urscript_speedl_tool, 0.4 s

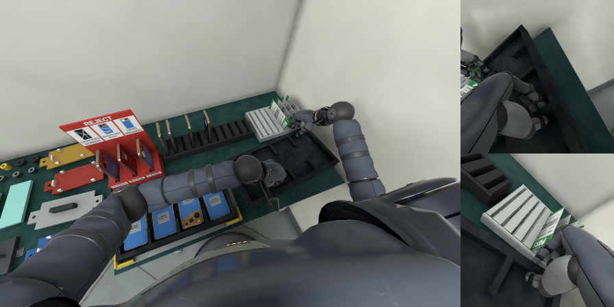R 284 587 473, 0 100 0, -45 0 89, 5, tips 15 31 124, 16 58 126, 6 44 69, -10 41 61, -21 40 55. L 144 587 227, 0 100 0, -89 1 -45, 7, tips 15 -36 125, 24 -58 126, 7 -58 126, -10 -41 60, -22 -40 55. Base. Camera 675, 0 85 52, 100 0 0

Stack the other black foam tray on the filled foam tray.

speedl(in_tool([0.136, 0.005, -0.053, -0.01, 0.00, 0.05]), a=5) # right
rq_move(255) # right
set_thumb([0.000, 0.000, 0.000]) # right
set_index([0.000, 0.000, 0.000]) # right
set_middle([0.000, 0.000, 0.000]) # right
set_ring([0.000, 0.000, 0.000]) # right
set_little([0.000, 0.000, 0.000]) # right
speedl(in_tool([-0.014, 0.143, -0.053, 0.00, -0.01, 0.04]), a=5) # left
rq_move(255) # left
set_thumb([0.004, 0.001, -0.001]) # left
set_index([0.000, 0.000, 0.000]) # left
set_middle([0.000, 0.000, 0.000]) # left
set_ring([0.000, 0.000, 0.000]) # left
set_little([0.000, 0.000, 0.000]) # left
set_base([0.000, 0.000, 0.000])
